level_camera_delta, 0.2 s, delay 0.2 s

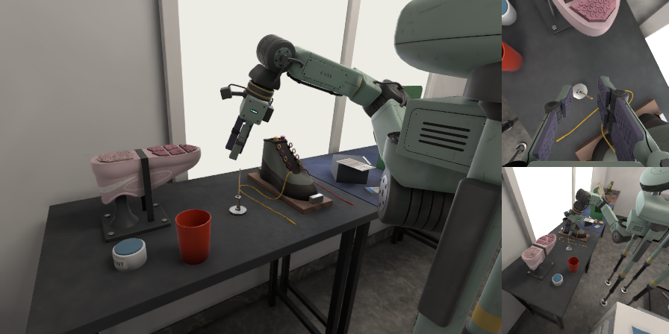R -35 192 665, -36 92 13, -2 -15 99, 36. Base. Camera 383, 1 34 94, 100 -3 0

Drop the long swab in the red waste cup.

R519527505491529514503 B500500500
